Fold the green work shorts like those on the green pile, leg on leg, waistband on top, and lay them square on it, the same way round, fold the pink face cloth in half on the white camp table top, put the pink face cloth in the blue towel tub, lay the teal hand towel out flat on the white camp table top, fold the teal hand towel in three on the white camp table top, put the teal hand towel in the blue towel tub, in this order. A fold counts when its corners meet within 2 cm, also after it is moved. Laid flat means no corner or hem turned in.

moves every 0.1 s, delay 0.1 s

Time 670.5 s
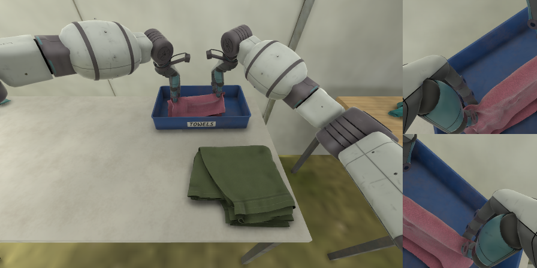C547 R515604418502598478478522595000t524551651i531572655m506569653e590573319 L466606413502597477500477403003t521452653i531429655m505430654e383531317 E500546

R501503488 L501500488501501501500
R500504490500501501500 L500501490
R500503495 L500501494
hold
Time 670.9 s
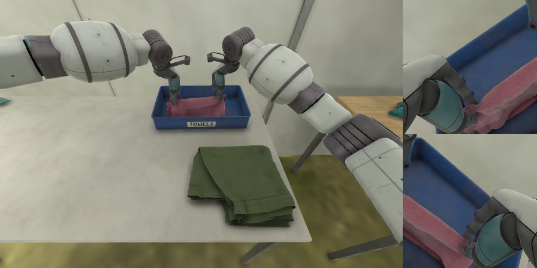C547 R515604413501598479479520596000t524551651i531572655m506569653e594576316 L466605408501598479500479402003t521452653i531429655m505430654e380530315 E500546

hold
R500500500
hold
hold
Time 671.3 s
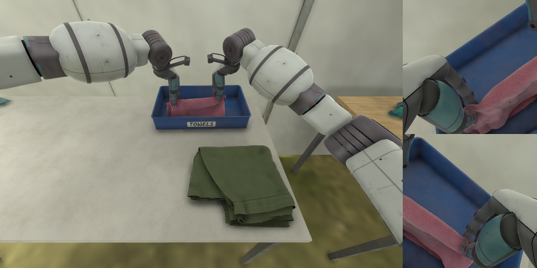C547 R516605413501598479479520596000t524551651i531572655m506569653e594576316 L466605407501598479500479402003t521452653i531429655m505430654e379530315 E500546

hold
hold
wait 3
R500502500500499500500 L500500500500500501500
R499505500499499501500 L500500500500499501500
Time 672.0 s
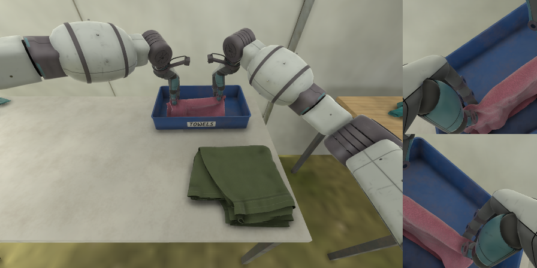C547 R516605413501598479479521596000t524551651i531572655m506569653e594576316 L466605407501598479500479402003t521452653i531429655m505430654e379530315 E500546

R499507501499499502500 L499501500499499502500
R499508502499499502500 L499502500499499502500
R499509502499499502500 L499502500499499502500
R499509502499499502500 L499502500499499502500
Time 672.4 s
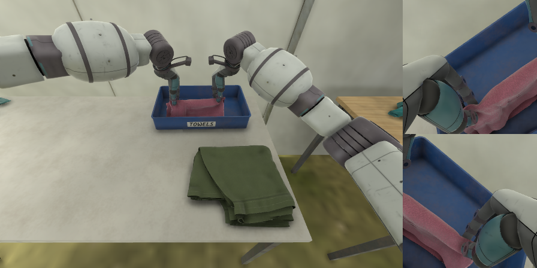C547 R515607413499598478477521595000t524551651i531572655m506569653e594577315 L466605407499598478501478402003t521452653i531429655m505430654e381530316 E500546

R499508503499499501500 L500503501499499502500
R499508504499498501500 L500504501499498502500
R500508505498498501500 L500505503e508498505
R500507505 L500506504498499501500
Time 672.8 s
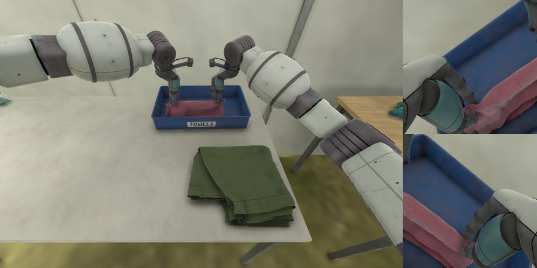C547 R515611414497597476475522594000t525551651i531572655m506569653e593579315 L465607407497597476504477403003t521452653i531429655m505430654e382530317 E500546

R500505506 L501505504498499501500
R500504505499499500500 L500505503
R500502503 L500502503
L500501501
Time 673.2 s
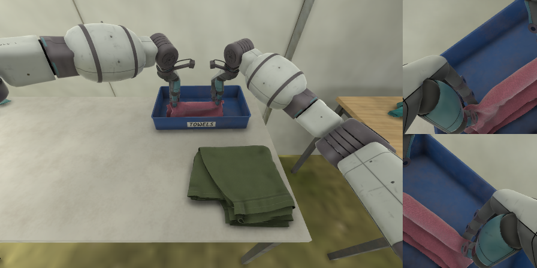C547 R515613416497597474473524593000t525551651i531572655m506569653e590579316 L465609409496597474506474404003t521452653i531429655m505430654e385530318 E500546

hold
hold
hold
hold
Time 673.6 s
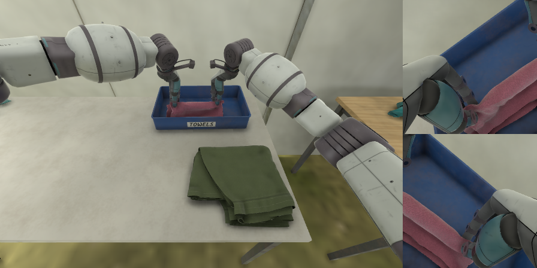C547 R515614417497596474473525593000t525551651i531572655m506569653e590579317 L465610409496597474506475403003t521452653i531429655m505430654e385531319 E500546

R500497499 L500498500
R500495498501501500500 L500497500500500499500
R500493498 L500495499500501499500
R500493497501501499500 L499495498501501499500
R501492497500502499500 L499495499501501499500
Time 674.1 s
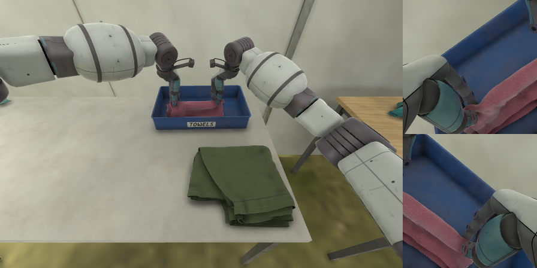C547 R515612416497597475474524594000t525551651i531572655m506569653e591579316 L465609409497597474505474403003t521452653i531429655m505430654e385531318 E500546

R501492497500502499500 L499495499501501499500
R500493496501502499500 L500495498501501499500
R500493495 L500496497501502499500
R500494494501501499500 L500497497501502498500
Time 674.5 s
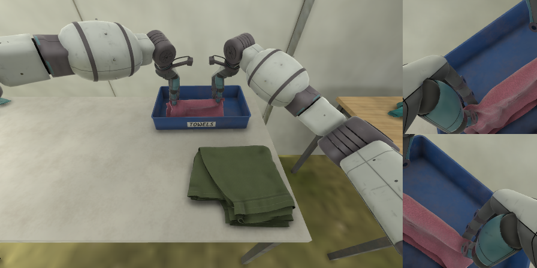C547 R515609415498597476477523594000t525551651i531572655m506569653e592578316 L465606408498597476503476403003t521452653i531429655m505430654e383530317 E500546

R500494494501502499500 L500497497
R500497493501502499500 L499498496501502499500
R500498492501502499500 L499499495501502499500
R501499490 L500499493
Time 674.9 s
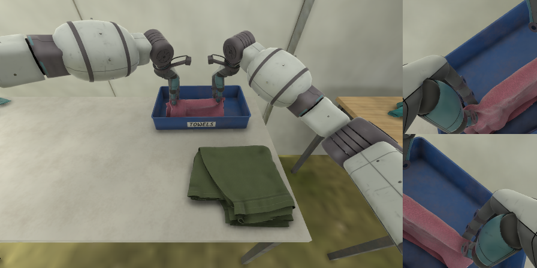C547 R515606412499597478480522596000t524551651i531572655m506569653e594578315 L465605407499597478500478403003t521452653i531429655m505430654e380530315 E500546

R500498489500501499500e508500497 L500499491500501499500
R501499488500501499500e509500497 L500499490500502499500e493497496
R500499488500502500500e508501496 L500500490
R500499489500502500500 L500499492501502500500
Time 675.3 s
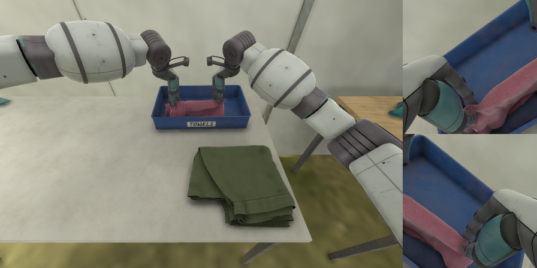C547 R515605407499598478482521596000t524551651i531572655m506569653e597578314 L465605403500598478498478403003t521452653i531429655m505430654e377529314 E500546

R501499491 L501500494
R500502494500501500500 L500503496
R500503498 L500504499
R500507500 L501506500500501501500
